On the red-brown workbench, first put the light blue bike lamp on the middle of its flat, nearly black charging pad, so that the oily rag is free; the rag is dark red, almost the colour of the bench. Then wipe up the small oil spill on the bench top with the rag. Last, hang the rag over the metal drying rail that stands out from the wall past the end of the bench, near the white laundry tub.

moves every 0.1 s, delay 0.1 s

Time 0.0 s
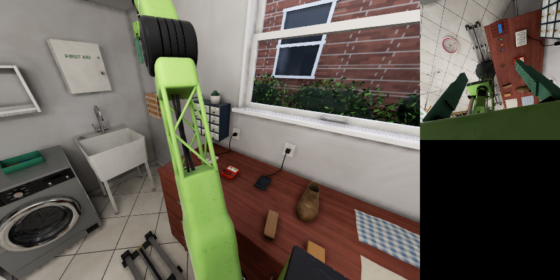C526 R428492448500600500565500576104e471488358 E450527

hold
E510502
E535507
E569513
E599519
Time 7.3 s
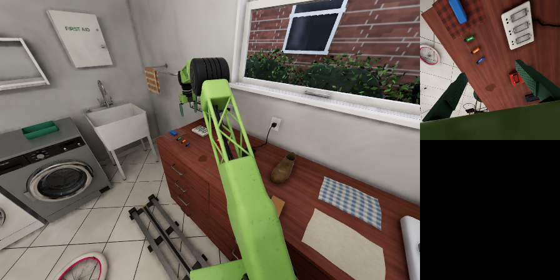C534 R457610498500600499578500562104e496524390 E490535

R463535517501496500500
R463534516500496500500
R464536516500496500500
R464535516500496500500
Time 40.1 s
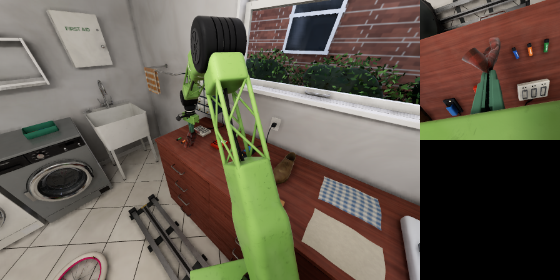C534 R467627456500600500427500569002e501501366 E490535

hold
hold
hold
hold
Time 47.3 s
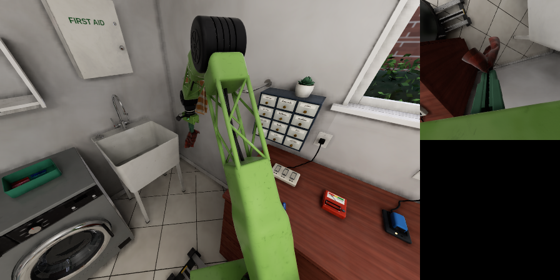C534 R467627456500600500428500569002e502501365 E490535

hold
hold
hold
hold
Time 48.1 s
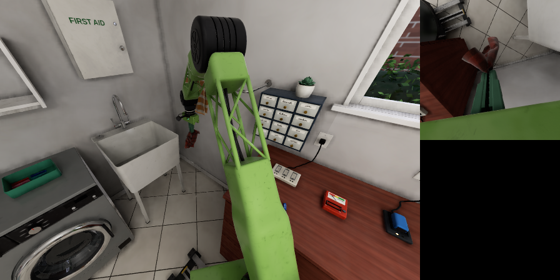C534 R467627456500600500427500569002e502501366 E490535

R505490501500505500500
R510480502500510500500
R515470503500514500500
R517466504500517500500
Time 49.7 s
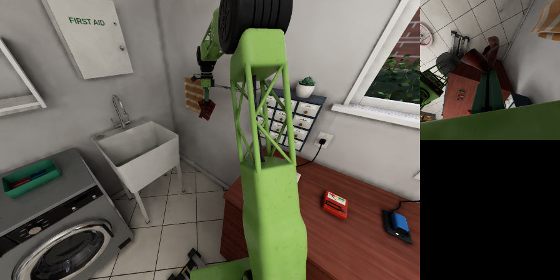C534 R494573462500600500513500599002e519489352 E490535

R518465505500518500500
R519465505500519500500
R518464504500519500500
R518465504500518500500
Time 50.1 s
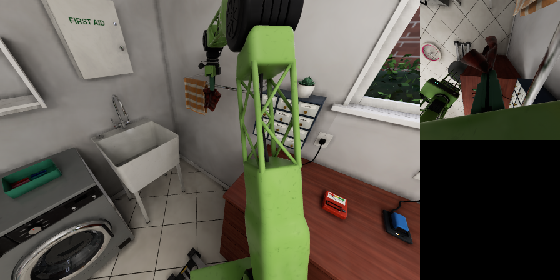C534 R502557464500600500540500592002e523487351 E490535

R518467504500517499500
R516469504500516499500
R511476503500512500500
R509484502500508500500
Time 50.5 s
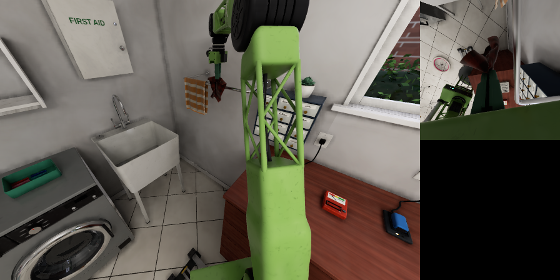C534 R509543466500600500562500579002e526487351 E490535

R505492501500504500500
hold
hold
hold
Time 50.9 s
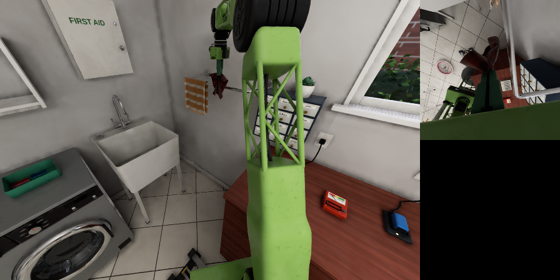C534 R511540466500600500566500575002e527488352 E490535

hold
hold
hold
R501500500
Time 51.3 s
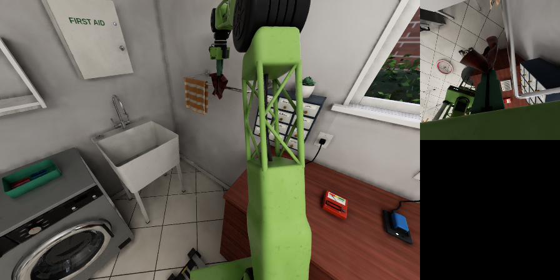C534 R511540466500600500566500575002e527488352 E490535

hold
hold
hold
hold
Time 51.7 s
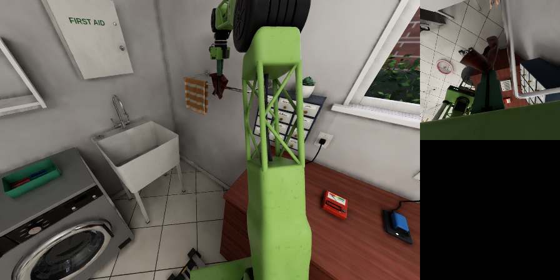C534 R511540466500600500566500575002e527488352 E490535

hold
hold
hold
hold
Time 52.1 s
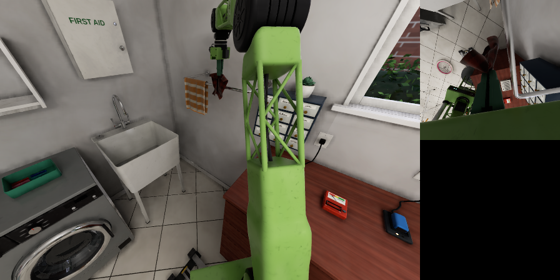C534 R511540466500600500566500575002e527488352 E490535

R509506510
R518511520
R523515528
R524515528
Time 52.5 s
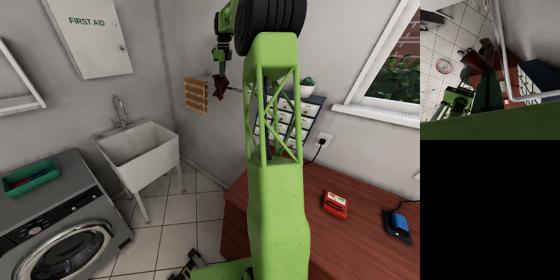C534 R516543472500600500566500575002e529490356 E490535

R523515526
R520516523
R514519516
R508523509
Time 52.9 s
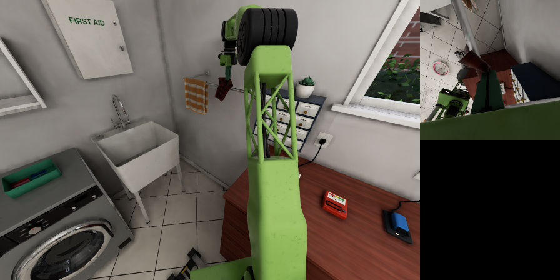C534 R526550482500600500566500575002e533497367 E490535

R503523504
R500519500
R500511499
hold
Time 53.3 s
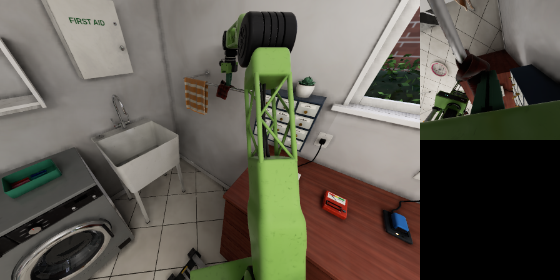C534 R527560484500600500566500575002e533498369 E490535

R500501500
hold
R500500500
hold
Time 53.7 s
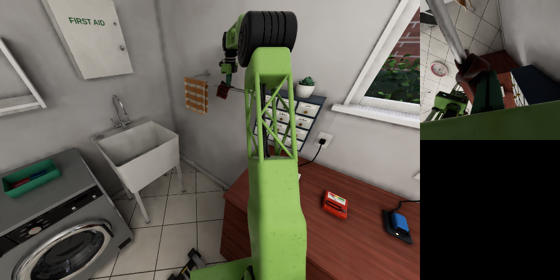C534 R527560484500600500566500575002e533498368 E490535

hold
hold
hold
hold
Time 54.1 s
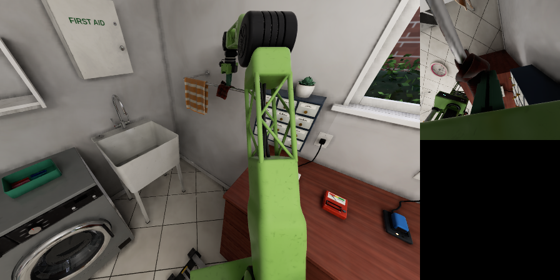C534 R527560484500600500566500575002e533498368 E490535

hold
hold
hold
hold
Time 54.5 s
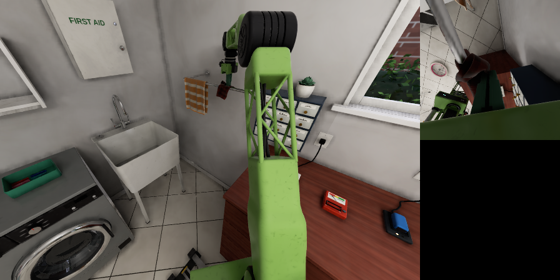C534 R527560484500600500566500575002e533498368 E490535

hold
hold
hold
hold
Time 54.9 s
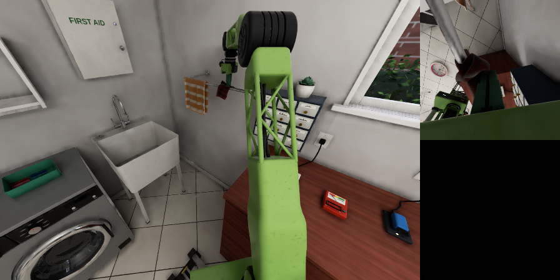C534 R527560484500600500566500575002e533498368 E490535

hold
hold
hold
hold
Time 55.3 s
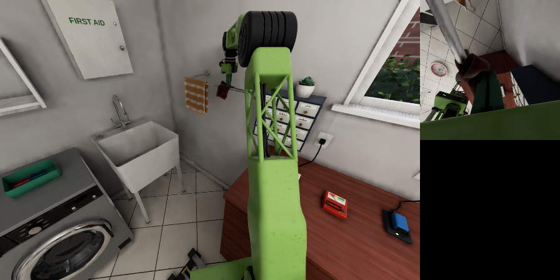C534 R527560484500600500566500575002e533498368 E490535

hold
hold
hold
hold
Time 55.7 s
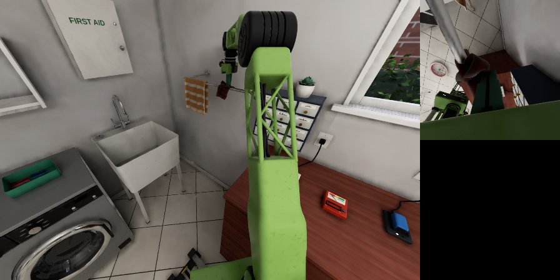C534 R527560484500600500566500575002e533498368 E490535

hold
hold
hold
R500500500500500500519
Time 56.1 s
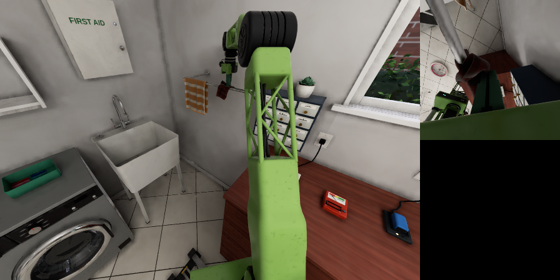C534 R527560484500600500566500575002e533498368 E490535

hold
hold
hold
R500499501
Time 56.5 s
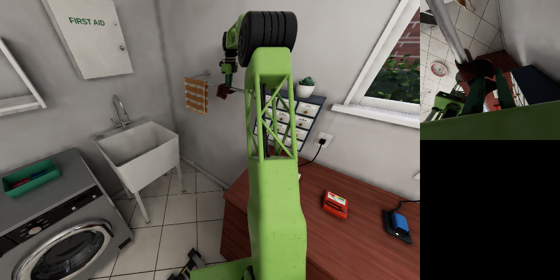C534 R527560484500600500566500575021e533498368 E490535

R503492504
R506483507500500500510
R507474507
R504468505500500500529
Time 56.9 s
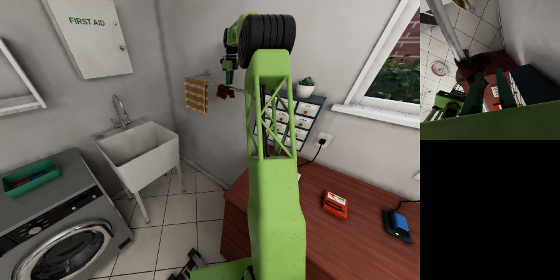C534 R529555486500600500566500575029e534499370 E490535

R498462499
R492460491500500500532
R482466479
R474476470500500500520
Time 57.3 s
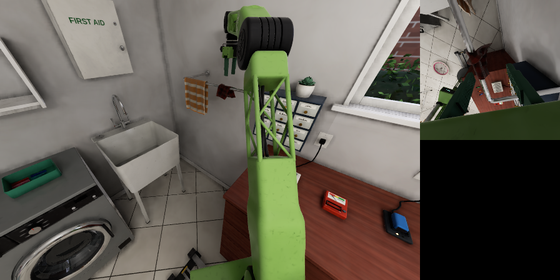C534 R527538484500600500566500575071e534500372 E490535

R470484465
R469488464500500500520
R470490465
R471491467500500500511
